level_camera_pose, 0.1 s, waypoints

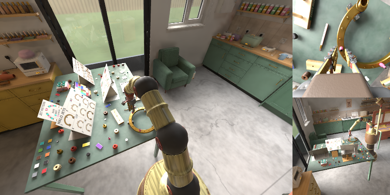R -139 858 656, 0 100 1, 75 1 -66, 27. Base. Camera 950, 0 72 70, 100 0 0
R465714414500600501575501434027 B500500500

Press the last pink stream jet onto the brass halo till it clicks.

R458701404500600501586500448027
